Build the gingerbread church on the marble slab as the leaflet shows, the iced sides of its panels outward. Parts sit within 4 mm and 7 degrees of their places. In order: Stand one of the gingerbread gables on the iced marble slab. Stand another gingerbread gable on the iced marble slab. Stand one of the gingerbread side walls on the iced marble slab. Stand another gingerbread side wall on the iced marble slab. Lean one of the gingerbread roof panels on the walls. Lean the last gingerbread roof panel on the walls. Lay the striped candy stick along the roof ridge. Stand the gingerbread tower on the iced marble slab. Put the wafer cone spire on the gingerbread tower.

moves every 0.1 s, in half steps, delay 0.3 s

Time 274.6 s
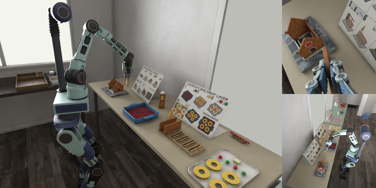C522 R471617656486576563598499522007e417509586

R425510579500480500500e481516531
R426512577500482500500e480518532
R424514576500486500500
R424520576500490500500
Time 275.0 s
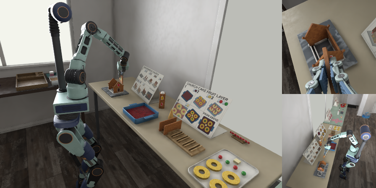C522 R454619673476577560593499538007e413513593

R428524574
R434528569
R450532550
R469530530
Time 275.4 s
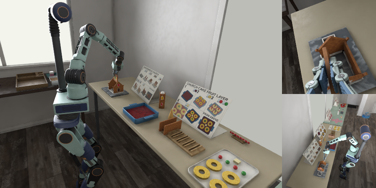C522 R438623690471577557589500545007e408517600

R488518514
hold
hold
R501500498500498500500
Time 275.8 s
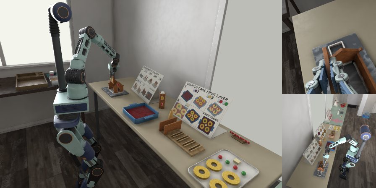C522 R430629698472577557589500545007e405521605

hold
hold
hold
R498504496500502500500
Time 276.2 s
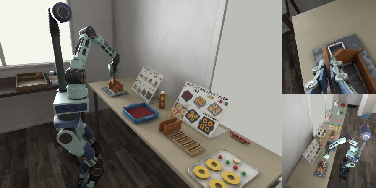C522 R430629698471577557589500546007e406521605

R497508493500504500500
R496510495
R498510499
R500510500
R499510502e494506508
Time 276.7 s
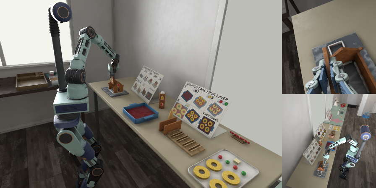C522 R430630697472577558590500544007e406521605

R499510502
R498512503
R499512502
R500512500
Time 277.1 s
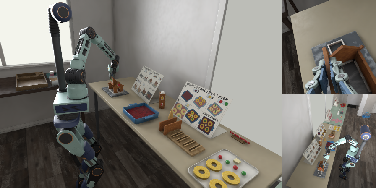C522 R429633697472577558590500544007e405522606

R500510500
R498510499500498500500
R500510497501494498500
R501508498
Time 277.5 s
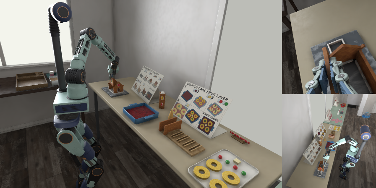C522 R429635697472577558590500544007e406523608

R500502500500498500500
hold
hold
R500500500
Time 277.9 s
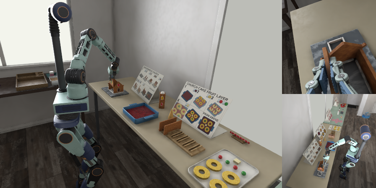C522 R429637697471577557589499546007e407524609

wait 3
R499502502
hold
R500500500
hold
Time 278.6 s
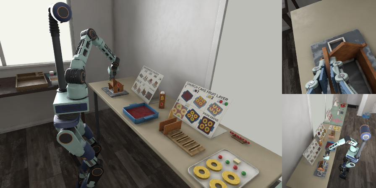C522 R429637697471577557588499547007e406525609

R498504499500498500500
R498522499500492500500
R498540499500488500500
R500550497502490501500
R500550497502492501500
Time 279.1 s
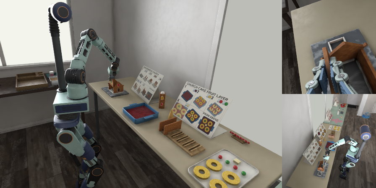C522 R429639697469577556587499549007e407526610

R498544499
R500536500
R500528500
R501522498
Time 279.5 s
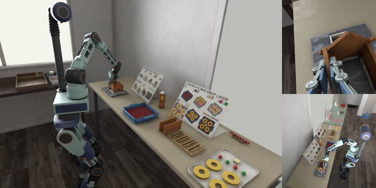C522 R429650697465576555584499554007e411533615

R501516498e496512509
R500510500
R500506500
hold
